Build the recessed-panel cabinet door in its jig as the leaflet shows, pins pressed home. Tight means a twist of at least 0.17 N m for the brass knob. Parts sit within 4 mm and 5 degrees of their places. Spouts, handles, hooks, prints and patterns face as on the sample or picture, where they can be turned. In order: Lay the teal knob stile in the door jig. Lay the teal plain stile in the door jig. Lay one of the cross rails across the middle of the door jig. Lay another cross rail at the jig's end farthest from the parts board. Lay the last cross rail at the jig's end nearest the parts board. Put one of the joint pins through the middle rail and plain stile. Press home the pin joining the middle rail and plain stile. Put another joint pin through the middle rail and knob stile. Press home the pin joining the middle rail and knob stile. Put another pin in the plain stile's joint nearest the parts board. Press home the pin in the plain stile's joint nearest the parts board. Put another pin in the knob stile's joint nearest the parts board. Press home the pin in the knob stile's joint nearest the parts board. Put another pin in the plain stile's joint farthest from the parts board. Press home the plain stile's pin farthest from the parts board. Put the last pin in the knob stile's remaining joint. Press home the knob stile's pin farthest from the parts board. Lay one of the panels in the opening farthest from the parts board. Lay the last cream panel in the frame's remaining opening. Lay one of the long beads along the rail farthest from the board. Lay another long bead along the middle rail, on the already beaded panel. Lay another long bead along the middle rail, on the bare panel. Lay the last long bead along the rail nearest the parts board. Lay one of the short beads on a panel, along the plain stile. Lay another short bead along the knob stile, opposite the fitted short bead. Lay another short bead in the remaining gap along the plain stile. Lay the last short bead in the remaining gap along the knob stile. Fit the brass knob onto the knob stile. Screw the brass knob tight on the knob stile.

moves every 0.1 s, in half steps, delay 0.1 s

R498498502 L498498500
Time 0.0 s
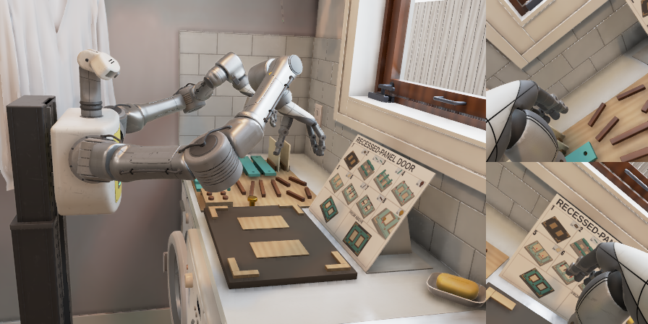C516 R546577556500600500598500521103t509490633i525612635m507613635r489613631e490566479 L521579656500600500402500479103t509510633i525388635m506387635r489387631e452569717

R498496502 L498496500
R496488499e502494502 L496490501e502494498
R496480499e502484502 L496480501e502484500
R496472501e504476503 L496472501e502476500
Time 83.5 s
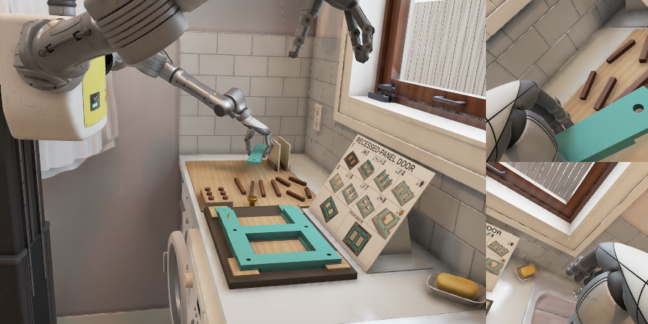C516 R543506460500600500600500495103t509490633i525612635m507613635r489613631e469494400 L524613672501600501400500509040t514480634i524425636m506422636r488420631e417530683

L492498391500536500500t504456484
L494498392498534499500t504456484
L494498392498534499500t504456484
L494498392500534500500t504456484
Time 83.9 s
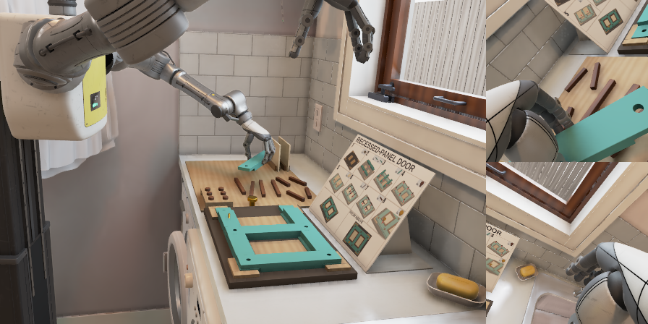C516 R543506460500600500600500495103t509490633i525612635m507613635r489613631e469494400 L523613649500600501406500534040t514480634i524425636m506422636r488420631e420532682

L494498392499534502500t504456484
L495496395497534501500t504456484
L493498394498534499500t503456484
L493498394500532500500t503456484
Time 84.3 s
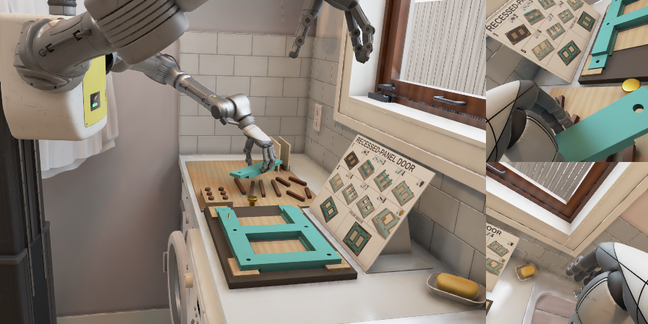C516 R543506460500600500600500495103t509490633i525612635m507613635r489613631e469494400 L522613626500600500418500557040t514480634i524425636m506422636r488420631e427536680

L493496394500532500500t503456484
L493496394500534500500t503456484
L493498394499534502500t503456484
L493496394497534501500t503456484e566516462
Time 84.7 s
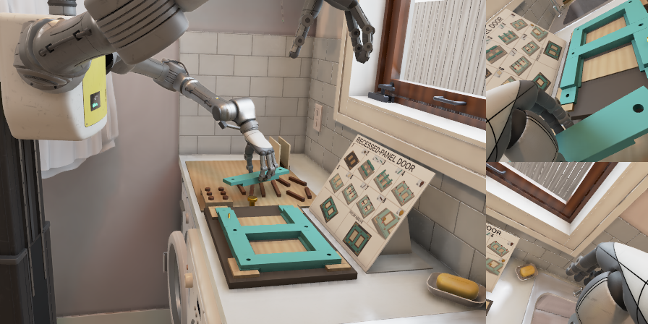C516 R543506459500600500600500495103t509490633i525612635m507613635r489613631e469494400 L521613603500600501435500576040t514480634i524425636m506422636r488420631e438542674

L494496396498532499500t503456484e568516456
L492498400500532500500t503456484
L493504413500528500500t503456484
L495512432498522499500t503456484
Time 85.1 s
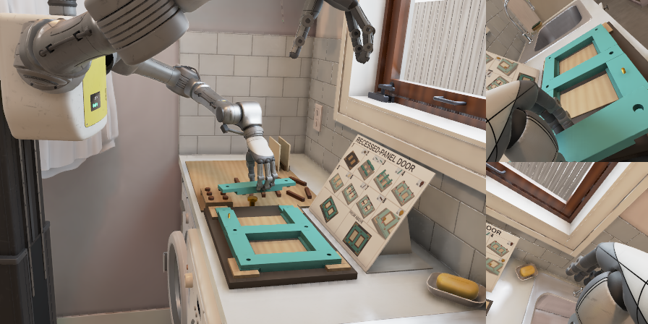C516 R543506459500600500600500495103t509490633i525612635m507613635r489613631e469494400 L520613580500600501456499590040t514480634i524425636m506422636r488420631e451545666

L496520461498512499500t503456484
L497522488t503456484
L496514498t503456484
Lt502456484
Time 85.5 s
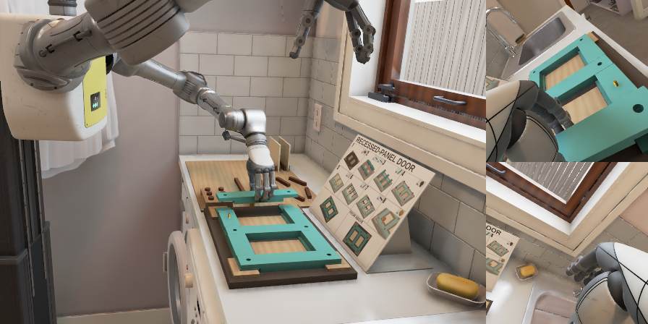C516 R543506459500600500600500495103t509490633i525612635m507613635r489613631e469494400 L520618570500600500465500594040t514480634i524425636m506422636r488420631e457550660

Lt502456484
Lt502456484
Lt502456484
Lt502456484
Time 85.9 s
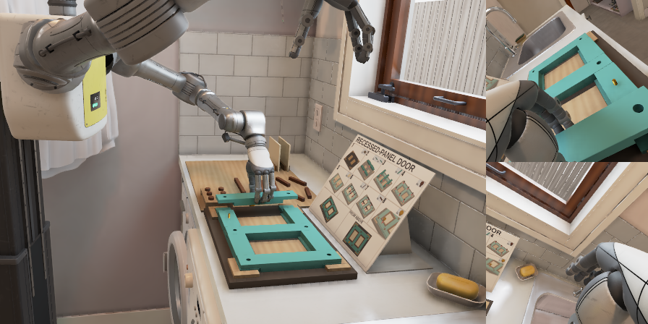C516 R543506459500600500600500495103t509490633i525612635m507613635r489613631e469494400 L520618570500600500465500594040t514480634i524425636m506422636r488420631e457550659

L497498503t502456484
Lt502456484
L497498503t502456484
Lt502456484
Lt502456484
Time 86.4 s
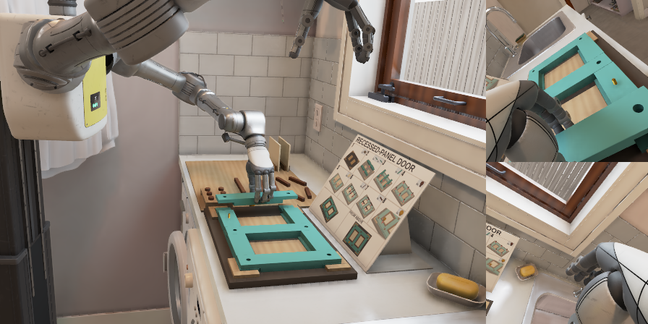C516 R543506459500600500600500495103t509490633i525612635m507613635r489613631e469494400 L520618570500600500465500594040t514480634i524425636m506422636r488420631e456550660

Lt502456484
L498504499501502498500t502456484
L499516502502504496500t502456484
L499522502502504496500t501456484
L497522501502504496500t501456484
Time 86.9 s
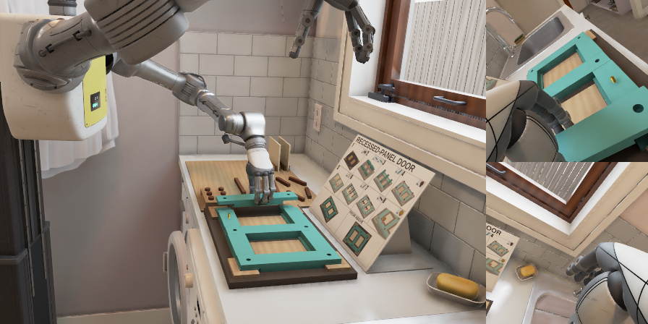C516 R543506459500600500600500495103t509490633i525612635m507613635r489613631e469494400 L520620570501600501466500594040t514480634i524425636m506422636r488420631e456551659

L494516499502504496500t501456484
L489506500t501456484
L491502500499500502500t501456484
L497506501497500507500t501456484
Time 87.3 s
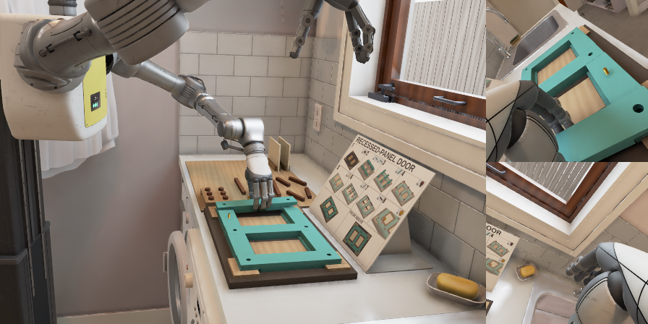C516 R543506459500600500600500495103t509490633i525612635m507613635r489613631e469494400 L519624570503600502469500595040t514480634i524425636m506422636r488420631e456553659

L502506496499500508500t501456484
L501504492t501456484
L501504494500500500500t501456484
L500508500t501456484m500515494
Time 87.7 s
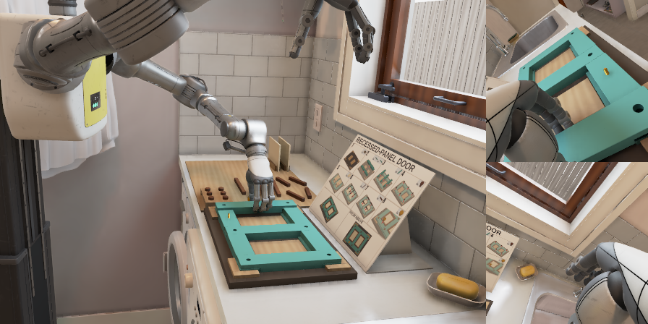C516 R543506459500600500600500495103t509490633i525612635m507613635r489613631e469494400 L519626570499600501469499595040t514480634i524425636m506422635r488420631e457553657

L499506502t501456484
L499502502t501456484
Lt501456484
Lt501456484i499524492
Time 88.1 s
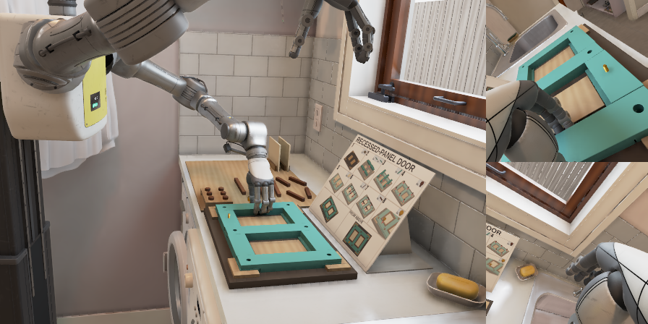C516 R543506459500600500600500495103t509490633i525612635m507613635r489613631e469494400 L520627570499600500469499595040t513480634i525425636m506423635r488420631e457554657

Lt500456484
Lt499477495i499513497m500508498r500503500
Lt500499500i498500500m499500500r499500500
Lt500501500i498499500m500499500r500499500
Li499499500
L497500501t500499500i500499500m500499500r500499500
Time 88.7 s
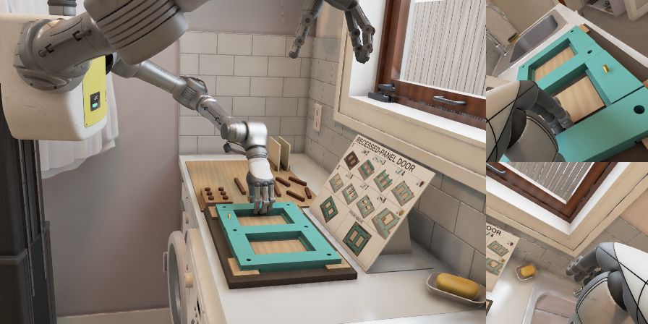C516 R543506459500600500600500495103t509490633i525612635m507613635r489613631e469494400 L520627570499600500469499595045t513483634i524423636m506421635r488419631e457554657

Lt500500499i500499500m500499500r500498500
Lt500503500i500495500m500495500r500495500
Li500493500m500494500r500494500
Lt500501500r500496500
Lt500498500m500499500r500499500
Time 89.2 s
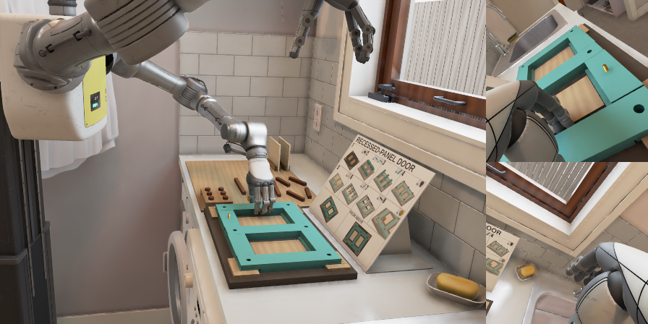C516 R543506459500600500600500495103t509490633i525612635m507613635r489613631e469494400 L520627570499600500469499595053t513486634i524418636m506416635r488414631e457554657

L498492499r500502500
L497480501t500497500
L497468501
L497460501
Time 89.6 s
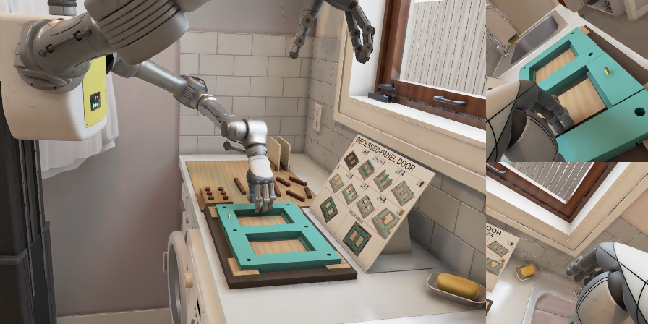C516 R543506459500600500600500495103t509490633i525612635m507613635r489613631e469494400 L520625570499600500469499595051t513484634i524416636m506416635r488415631e457553657

L497460501
L498470499
L498482499
hold
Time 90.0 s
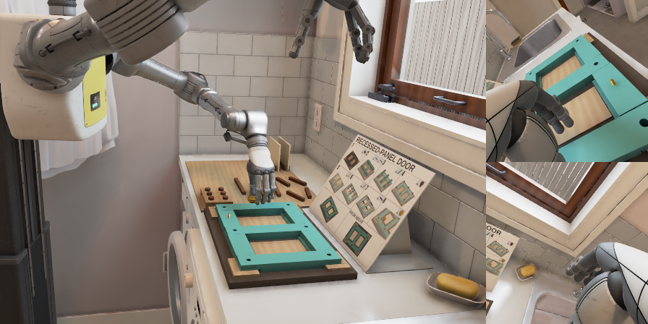C516 R543506459500600500600500495103t509490633i525612635m507613635r489613631e469494400 L520618569499600500469499595050t513483634i524416636m506416635r488415631e458549659

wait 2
Lt500501500i500499500m500501500
Lt499506501i499492501m499512495r500507498
Lt497516501i495482501m499528478r499524487
Lt496523500i494477499m500534457r500541461
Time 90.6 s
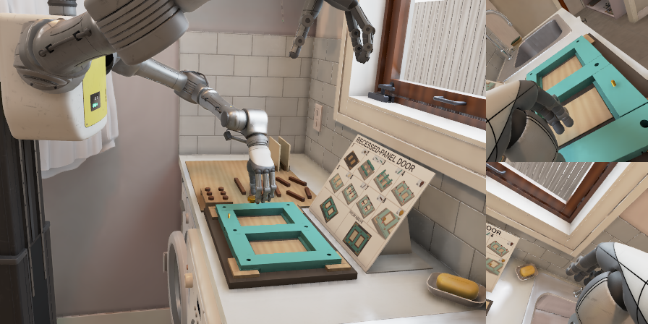C516 R543506459500600500600500495103t509490633i525612635m507613635r489613631e469494400 L520617569499600500469499595051t513484634i524414636m506419634r488417631e458549659

Lt497521498i494481497m501522458r501533451
Lm501509472r502515456
Li498496499m501501487r501500480
Lm500501493r501501493
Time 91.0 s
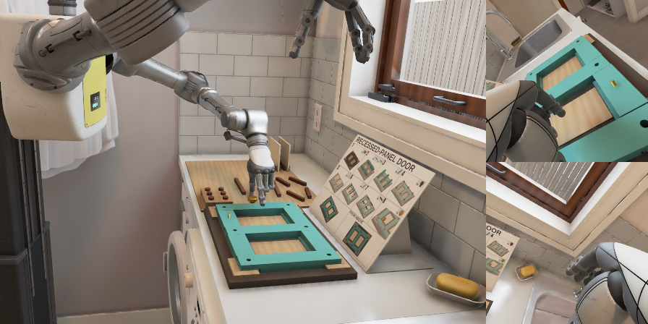C516 R543506459500600500600500495103t509490633i525612635m507613635r489613631e469494400 L520617569499600500469499595071t509508633i518389635m506452588r489457581e458549659

Li499500500r500500497
hold
L491494505500496500500t501494501i500503501m500500499
L481488509500490500500t502491501i500505501
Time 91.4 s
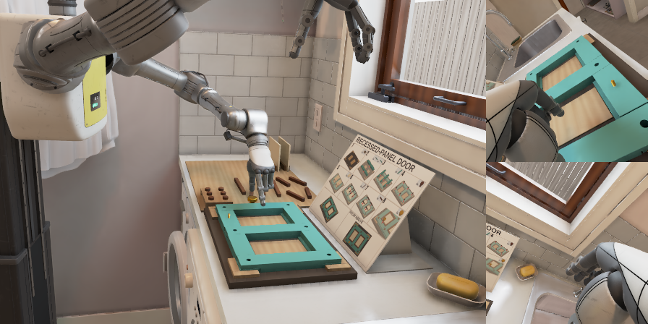C516 R543506459500600500600500495103t509490633i525612635m507613635r489613631e469494400 L520617569499600500469499595072t509510633i516389635m506453581r489457572e458549659

L465488519500482500500t502488501i500508501
L448494527500474500500t502489500i500510500
L437498533498468499500t502490498i500510500
L432498535498466499500t502490494i500509497
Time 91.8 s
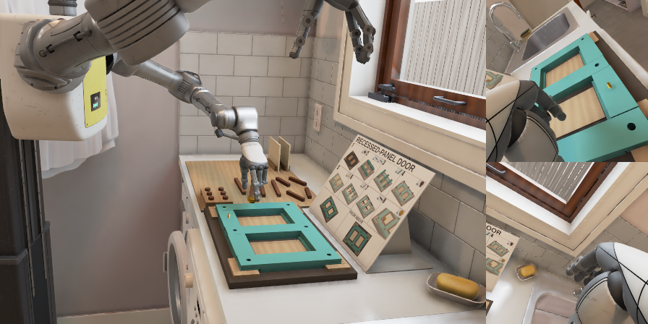C516 R543506459500600500600500495103t509490633i525612635m507613635r489613631e469494400 L513615573499600501457499590055t511497634i516399636m506453580r489457572e450550664

L432498535501466498500t503490492i500509494
L434500534500466500500t503490490i500510491
L434502534500466500500t502490493i500510490
L432502533500466500500t502491496i500510493
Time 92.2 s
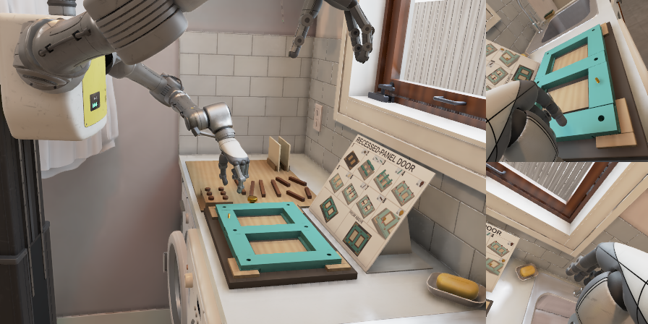C516 R543506459500600500600500495103t509490633i525612635m507613635r489613631e469494400 L499615581500600500435500576035t514484626i517412630m506453580r489457572e432555672

L440508532500468500500t501493499i501509497
L449524525502474501500
L464534517502482501500i500505500
L483532508t500498500i500505500
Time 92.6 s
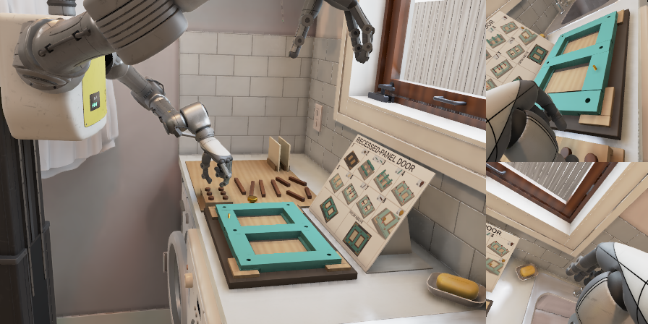C516 R543506459500600500600500495103t509490633i525612635m507613635r489613631e469494400 L486618588500600500419500559020t516475622i517424623m506453580r489457572e415560674

L495522502t500497500
L498510499t501496500
Lt500497499i500503499
Lt501491498i502510497m500500497r500500497
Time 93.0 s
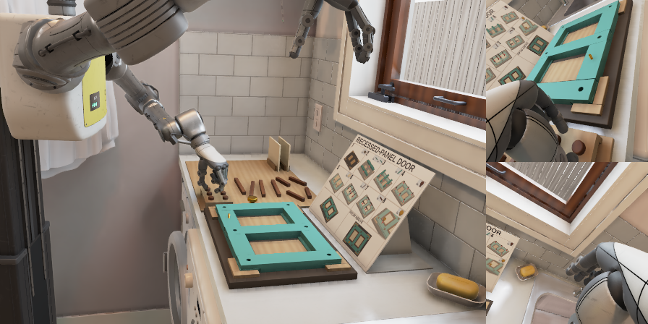C516 R543506459500600500600500495103t509490633i525612635m507613635r489613631e469494400 L484623589500600500417500556015t516472622i518428624m507453580r489457572e411563673

Lt500499500i500501500m501500500r500500499
L498506499m500500501r500500501
L500522500r500500502
L501530498r500500501
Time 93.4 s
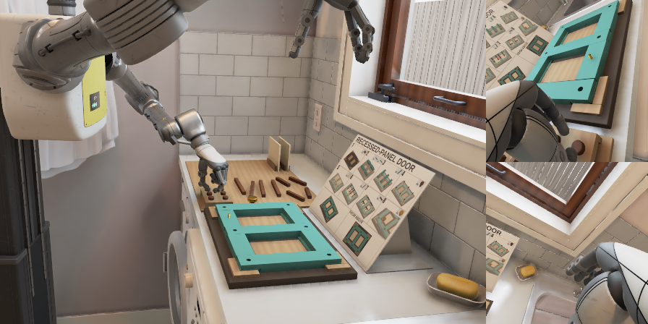C516 R543506459500600500600500495103t509490633i525612635m507613635r489613631e469494400 L484623588500600500417500556010t517468622i518431623m507453579r489457570e411564673

L498528499501498498500
L497520501
hold
hold
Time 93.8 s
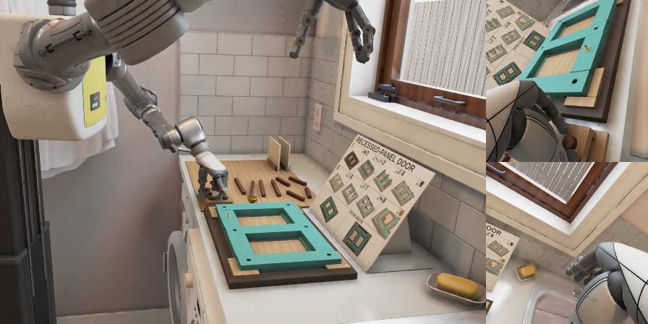C516 R543506459500600500600500495103t509490633i525612635m507613635r489613631e469494400 L485629588500600500417500555012t516469622i518430623m507453580r489457572e409568671

Li500499501
hold
Lt500497500i500502501
Lt501495500i500504501
hold
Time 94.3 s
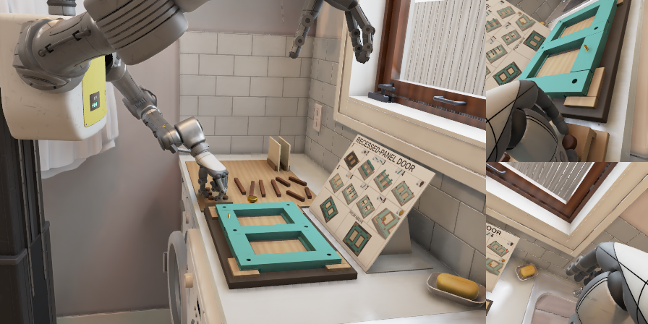C516 R543506459500600500600500495103t509490633i525612635m507613635r489613631e469494400 L485629588501600500417500555010t517468622i518430623m507453580r489457572e409568671

Lt501495500i501505500
Lt501495500i501505500
Lt500499500i500505500
Lt500498499i500502499
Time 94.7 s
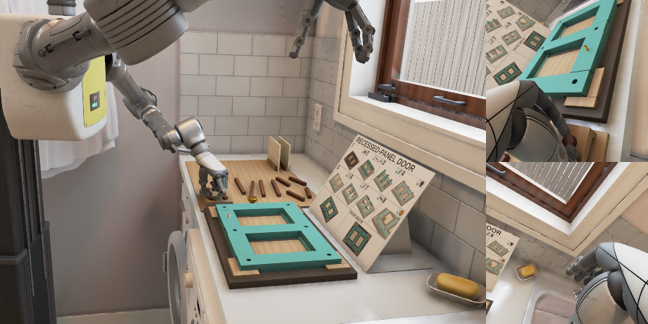C516 R543506459500600500600500495103t509490633i525612635m507613635r489613631e469494400 L485629588501600500417500555004t517464622i519434624m507453580r489457572e409568671

Lt500495498i500504498m500500497r500500497
Li501504498
Li501505498m500500496r500500497
Lt500495499m500500497r500500497
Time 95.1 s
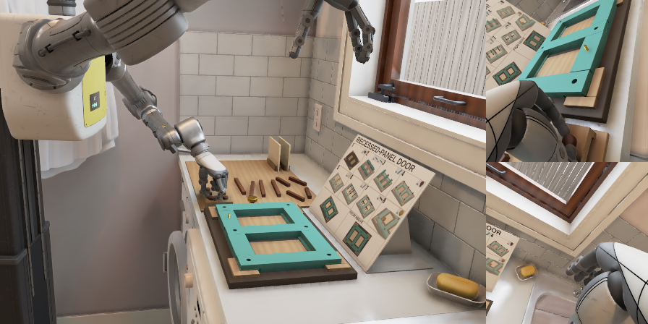C516 R543506459500600500600500495103t509490633i525612635m507613635r489613631e469494400 L485629588501600500417500555003t517463622i519434623m507453577r489457569e409568671

Lt500495499m500500497r500500497
Lt500495499m500500497r500500497
L498490499t500495499m500500497r500499497
L498474499
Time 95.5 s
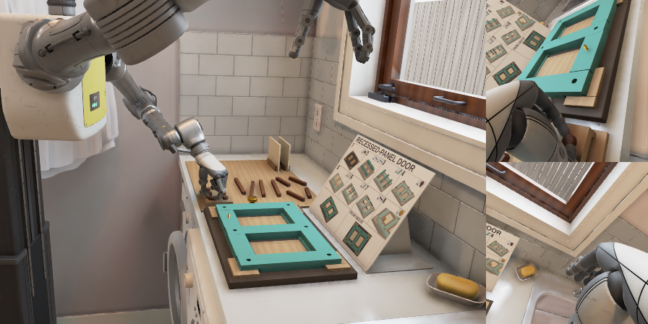C516 R543506459500600500600500495103t509490633i525612635m507613635r489613631e469494400 L485629588500600500417500555003t517463622i519434623m507453574r489457565e409568671

L501454498m500500497r500499497e523472512
L507438494
L524440480
L548454462t500495498m500499498r500499499
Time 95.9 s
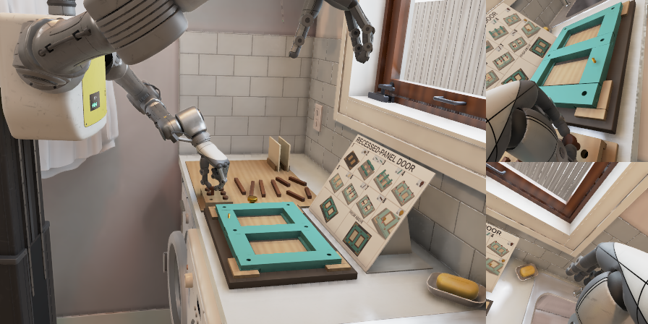C516 R543506459500600500600500495103t509490633i525612635m507613635r489613631e469494400 L486619587501600500417500555003t517463622i519434623m507453570r489455562e413563673

L567472449
L576488442
L580496439
L578496439
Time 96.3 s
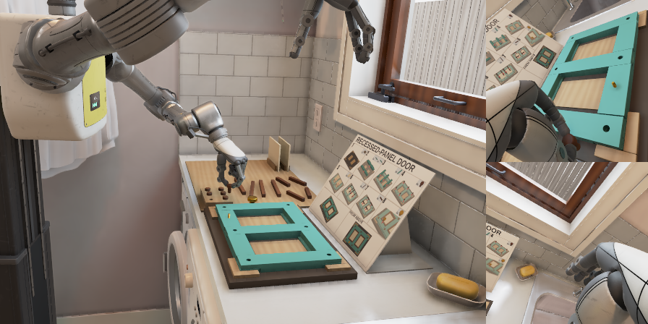C516 R543506459500600500600500495103t509490633i525612635m507613635r489613631e469494400 L502614576500600501417500555003t517463622i519434623m507452569r489454561e430567666

L578496439
L578496439
L580498439
L579498441
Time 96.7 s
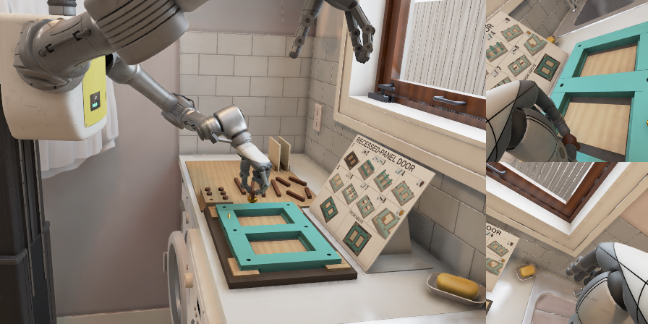C516 R543506459500600500600500495103t509490633i525612635m507613635r489613631e469494400 L519614562500600501417499555003t517463622i519434623m507452569r489454561e448571652

L579498441
L579498441e566492431
L579498441
L579498441
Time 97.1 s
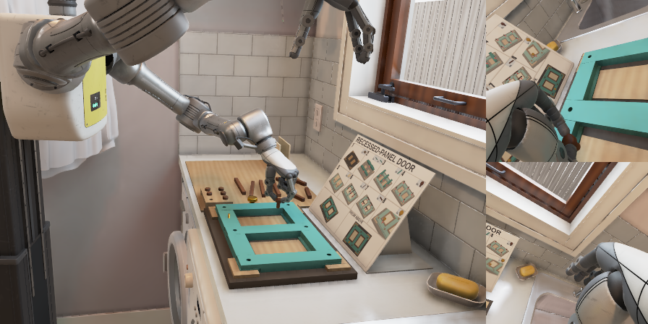C516 R543506459500600500600500495103t509490633i525612635m507613635r489613631e469494400 L538614549499600501417499555003t517463622i519434623m507452569r489454561e463571637

L572502447
L562508455
L542514471
L518522490
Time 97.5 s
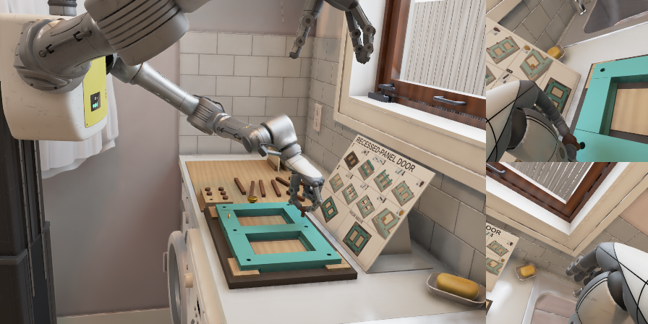C516 R543506459500600500600500495103t509490633i525612635m507613635r489613631e469494400 L553615537499600501417499555003t517463622i519434623m507452569r489454561e475568621

L501520503
L496510505
hold
hold
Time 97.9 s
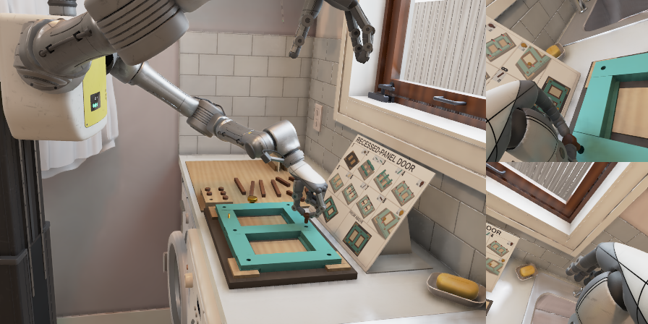C516 R543506459500600500600500495103t509490633i525612635m507613635r489613631e469494400 L554619537500600500417500555003t517463622i519434623m507452569r489454561e475569618

hold
L499506502
L501514503
L501514503
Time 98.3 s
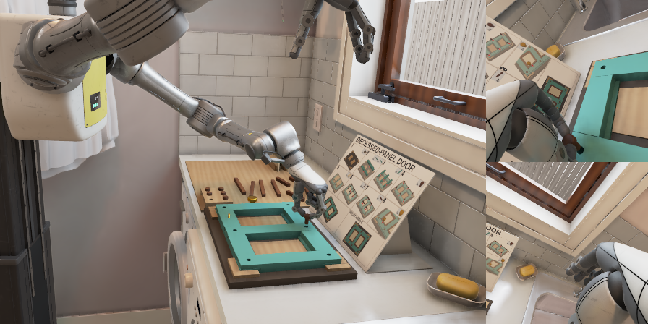C516 R543506459500600500600500495103t509490633i525612635m507613635r489613631e469494400 L554620536500600500417500555003t517463622i519434623m507452569r489454561e475570618

L498510504
L497508503
L497508503
L497508503
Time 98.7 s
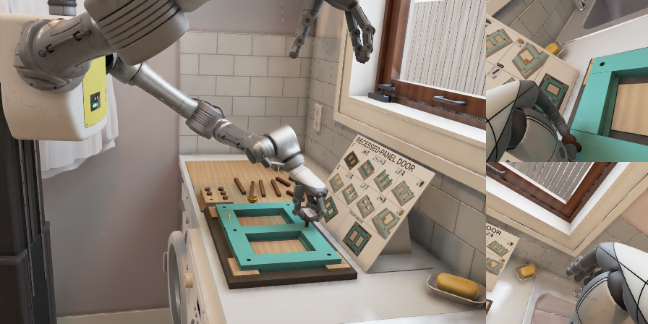C516 R543506459500600500600500495103t509490633i525612635m507613635r489613631e469494400 L555622536501600500417500555003t517463622i519434623m507452569r489454561e474571617

hold
Lt500495499i500504500r500499499
hold
hold
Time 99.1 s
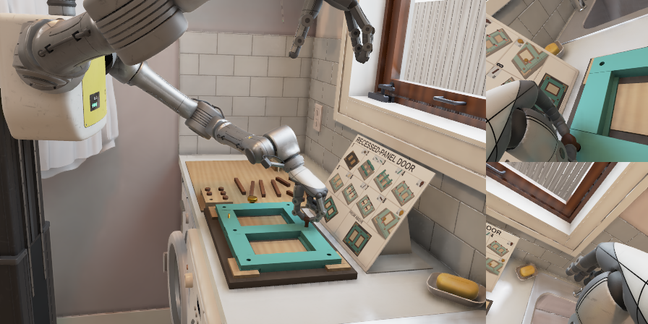C516 R543506459500600500600500495103t509490633i525612635m507613635r489613631e469494400 L555622536501600500417500555004t517463621i519435623m507452569r489454561e474571617

L497498503
L497492503
L497492503
L495492502
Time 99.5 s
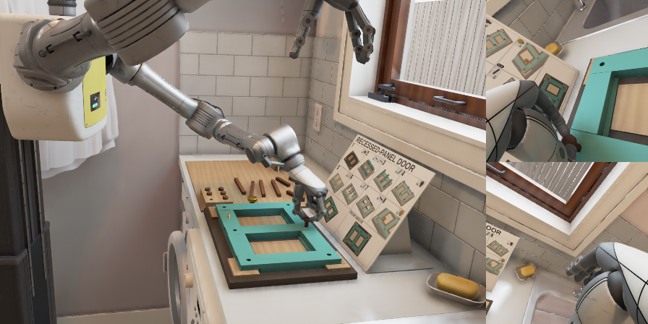C516 R543506459500600500600500495103t509490633i525612635m507613635r489613631e469494400 L555621536500600500417500555003t517463622i518434624m507452569r489453560e474571617

L495498502
L495504502
L497508501
L497508501
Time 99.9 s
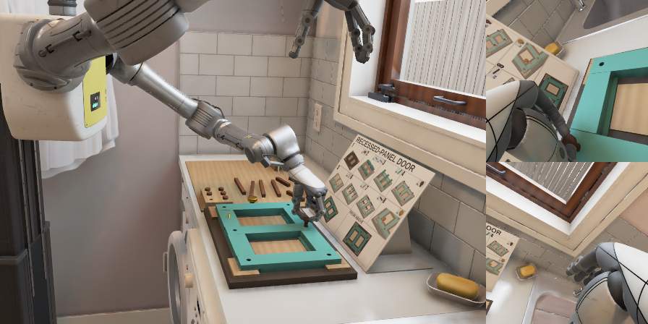C516 R543506459500600500600500495103t509490633i525612635m507613635r489613631e469494400 L554622536500600500417500555003t517463622i518434624m507452569r489453560e474571617

L497506501
hold
L498500504
hold
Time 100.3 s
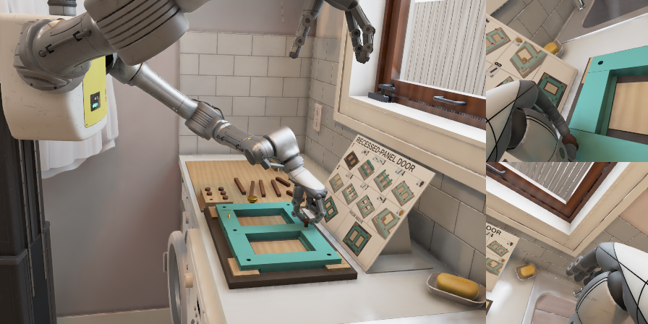C516 R543506459500600500600500495103t509490633i525612635m507613635r489613631e469494400 L554623536500600500417500555003t517463622i518434624m507452569r489453560e474571617

Lt500493498i501508496m500500501r500501501
L497508503t501485494i503516491m500500502r500501502
L497516503t502475489i505524485m500500501
L497520501t503473488i506525485m500500499r500499500
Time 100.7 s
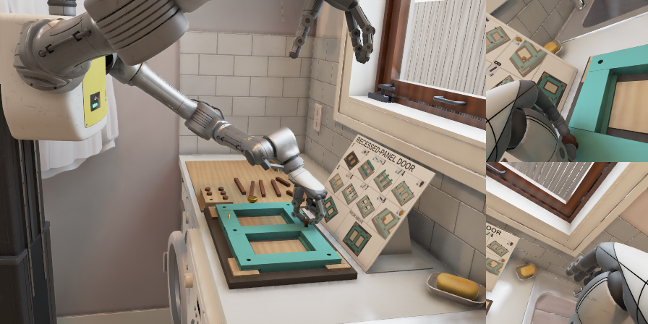C516 R543506459500600500600500495103t509490633i525612635m507613635r489613631e469494400 L554624537500600500417500555003t518463621i519435623m507452570r489454562e474572617

L497520501t503473487i505525485
L497514501t503472487r500499498
Lt503472488m500499499
L497512501t503473488
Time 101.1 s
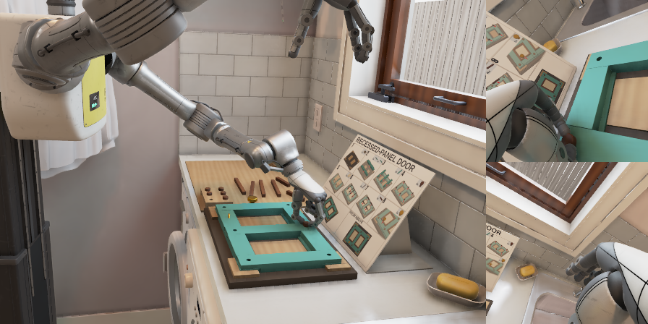C516 R543506459500600500600500495103t509490633i525612635m507613635r489613631e469494400 L554625537501600500417500555003t518463621i519435623m507452569r489453561e473573616

Lt503472488
R499498502 Lt502479492i503519490
Lt501493498i501507497
L497510501t500501500i499500500
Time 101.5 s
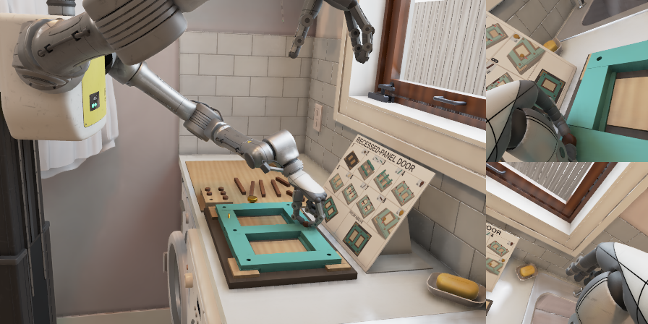C516 R543506459500600500600500495103t509490633i525612635m507613635r489613631e469494400 L554626537501600500417500555003t518463621i520435622m507451568r489453560e473573616

L497508501i500499500
L497504501t500501500
Li500499500
L495498502t500502500i500496501
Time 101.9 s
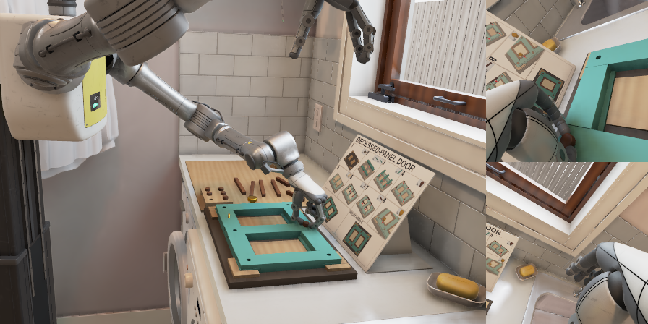C516 R543506459500600500600500495103t509490633i525612635m507613635r489613631e469494400 L555626536500600500417500555006t517466621i520435622m507451568r489453560e473573616

Lt499503500i499495501
L497498501
Lt500501500i499496501
hold
L499496502
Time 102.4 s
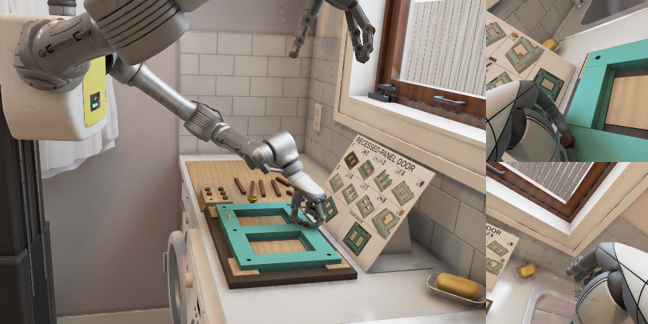C516 R543506459500600500600500495103t509490633i525612635m507613635r489613631e469494400 L554626537500600500417500555011t517468621i519430622m507451568r489453560e473573616

L497482501
L497468501
L496466505504500506500t500501500i500501500m500501505r500502505e521470503
L492472507507500514500t500501501m500502508
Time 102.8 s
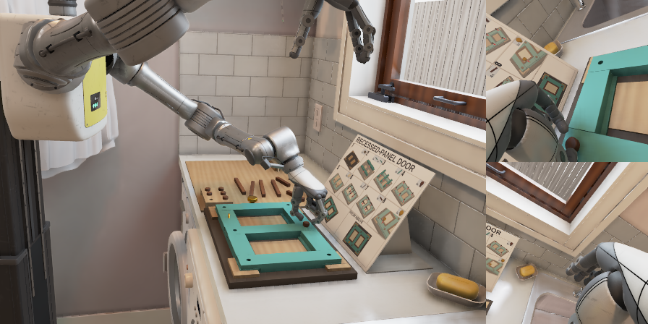C516 R543506459500600500600500495103t509490633i525612635m507613635r489613631e469494400 L554622536500600501417499555012t517468621i518428623m507451568r489453560e474572617

L487484509512500521500m500502508r500501506
L485494509515500524500t500501501m500500506r500501506
L490504508512500517500i499500500m500500504r500501505
L493510506505500509500m500500503r500501504
